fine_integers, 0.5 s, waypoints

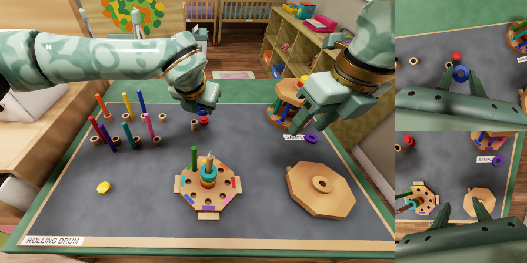R 447 -226 190, 14 3 -99, 21 -98 0, 51. L 582 -13 130, 46 -21 -86, -41 -91 0, 36. Base. Head 0 46. Camera 196 0 440, 69 0 -73, 0 -100 0
44710,-22623,18959,-31007,-3225,-2213,5093,58239,-1324,12979,28670,-6187,7776,3629,0,0,0,-2,8106

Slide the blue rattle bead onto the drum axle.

44709,-22622,18966,-31016,-3225,-2225,5093,42038,-2525,19898,28708,-6191,7666,2627,-12,-1,-1,3,8107
